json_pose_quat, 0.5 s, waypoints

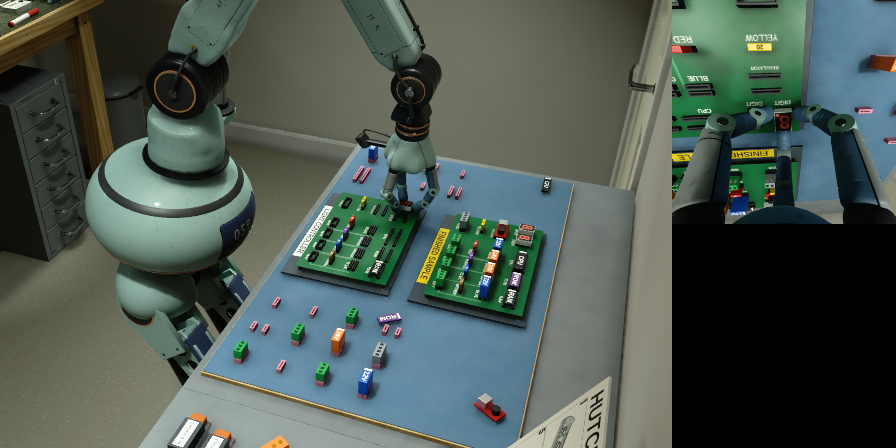R 381 53 909, -3 6 -100, 50 87 3, 26, tips 0 -22 146, 18 10 147, -18 10 146. Base. Camera 677 -1129 1684, -29 78 -56, 94 35 1
{"arm": {"position": [0.381, 0.053, 0.909], "rotation": [0.020, -0.259, -0.965, -0.023], "gripper": 0.026, "thumb": [0.000, -0.022, 0.146], "index": [0.018, 0.010, 0.147], "middle": [-0.018, 0.010, 0.146]}, "base": [0.000, 0.000, 0.000]}

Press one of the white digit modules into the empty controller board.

{"arm": {"position": [0.380, 0.052, 0.920], "rotation": [0.018, -0.259, -0.966, -0.019], "gripper": 0.021, "thumb": [0.000, -0.018, 0.146], "index": [0.016, 0.009, 0.147], "middle": [-0.016, 0.009, 0.147]}}
